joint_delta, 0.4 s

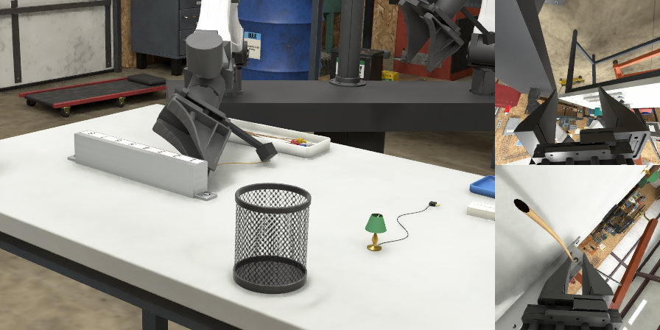R joints -10 51 84 -25 96 59, 719 -397 28, 90 -26 -34, 43 44 79, 20. L joints 37 -8 118 43 61 -31, 270 68 109, 4 -62 -78, 97 21 -13, 75. Camera 1857 -494 389, -95 13 -30, 13 99 3

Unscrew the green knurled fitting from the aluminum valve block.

R526509387691586379480
